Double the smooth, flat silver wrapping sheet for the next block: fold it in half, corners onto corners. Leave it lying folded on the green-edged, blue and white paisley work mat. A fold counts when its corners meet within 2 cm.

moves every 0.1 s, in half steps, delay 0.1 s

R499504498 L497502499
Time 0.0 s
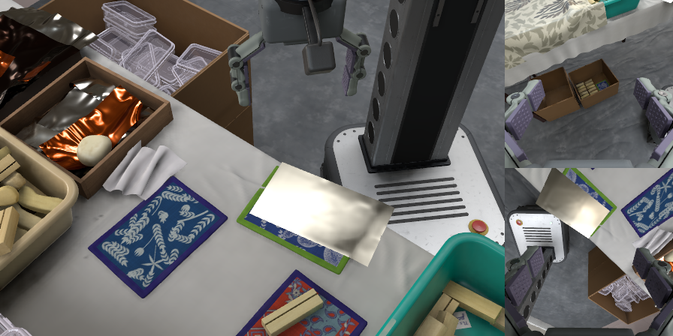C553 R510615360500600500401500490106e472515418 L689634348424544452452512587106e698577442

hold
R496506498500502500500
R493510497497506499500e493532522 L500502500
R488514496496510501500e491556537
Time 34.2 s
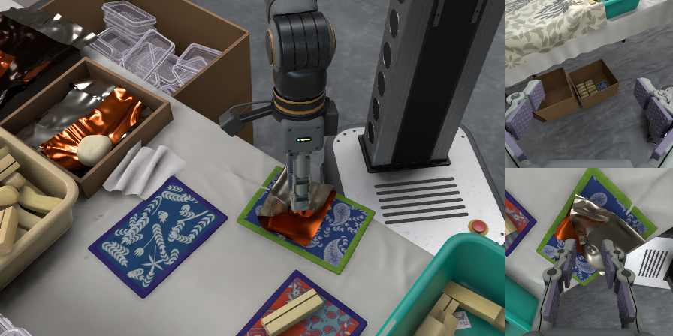C553 R512663362502598479491521597030e502579447 L689634348424544452452512587106e698577441

R495518532469500497500
R497514524477500498500
hold
R499504503494500499500
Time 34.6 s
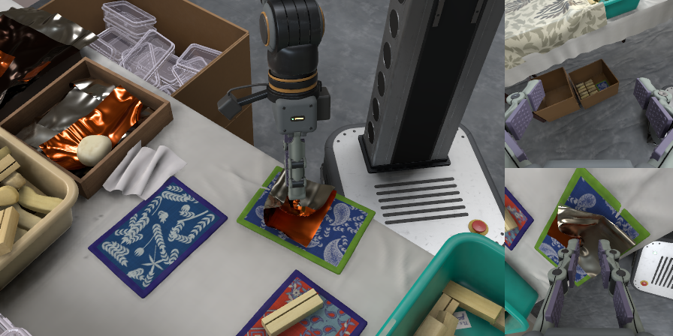C553 R511665367503593464492536593024e499574457 L689634348424544452452512587106e698577441

hold
hold
R497504499
R498502497500500500510
R498496494497500499500
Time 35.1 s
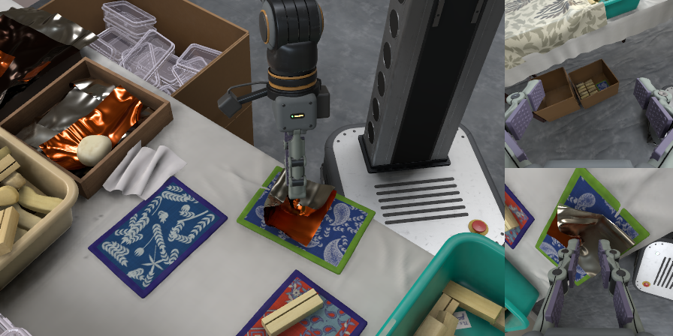C553 R511665367503593462492538592024e499573458 L689634348424544452452512587106e698577441

R499492488494500499522
R500490486
R499492484494500499520
R499494481497500499500
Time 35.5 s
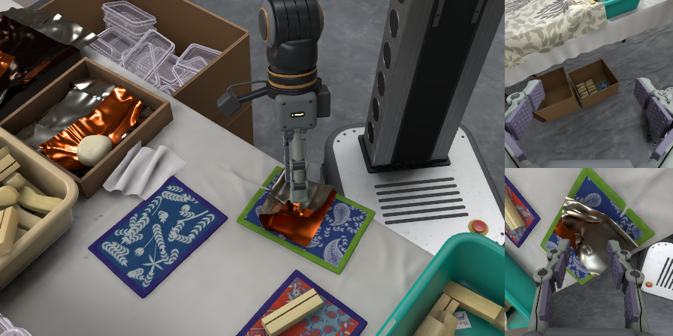C553 R511663366503592460492540591047e498572458 L689634348424544452452512587106e698577441

R499496481498500501519
R500498478500500500500
R500502483
hold
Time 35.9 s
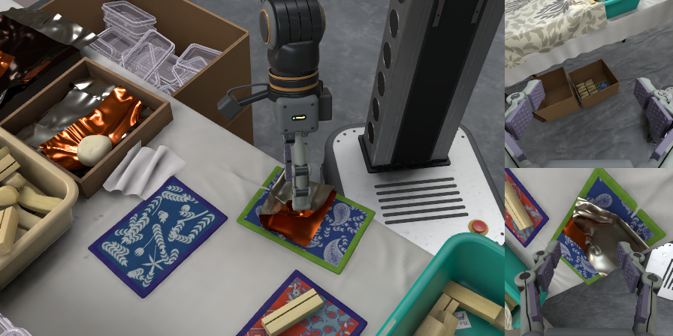C553 R512662362503591459492541591070e498573457 L689634348424544452452512587106e698577441

hold
hold
hold
R497494507507500500486
R497488514516500502471
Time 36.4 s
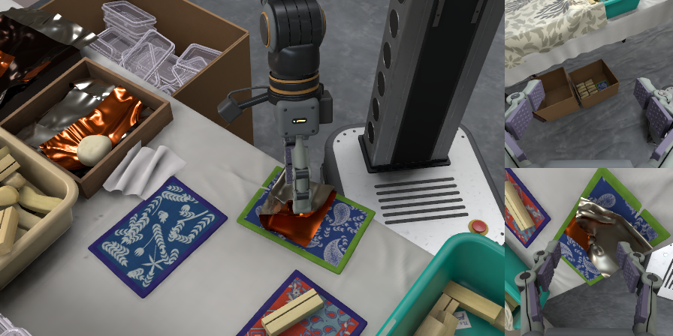C553 R512662362504591460492541591070e499574456 L689634348424544452452512587106e698577441

R496484519523500502500
R496486519528500503460
R497490517530500501461
R496494515533500502460
